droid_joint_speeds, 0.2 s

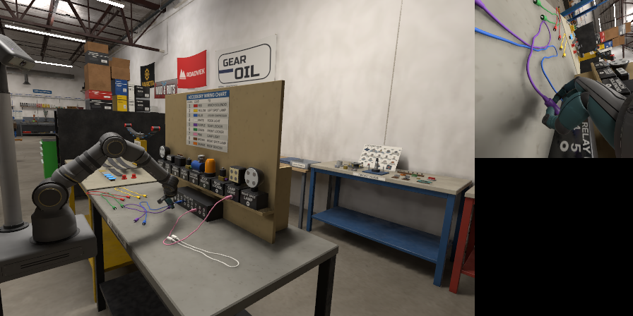R joints 11 42 12 93 59 42 -144, 564 109 913, 38 9 -92, 1 100 10, 4, tips 15 27 90, 15 49 92, 5 38 53. Torso joints 578. Base. Camera 9 -1085 1383, 63 76 -15, 77 -64 4

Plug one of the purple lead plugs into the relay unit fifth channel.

[0.04, -0.10, 0.04, 0.18, 0.06, -0.05, -0.09, 1.00, 0.000, 0.000, 0.000, 0.000, 0.000, 0.000, 0.000, 0.000, 0.000, 0.000, 0.022, 0.000, 0.00]
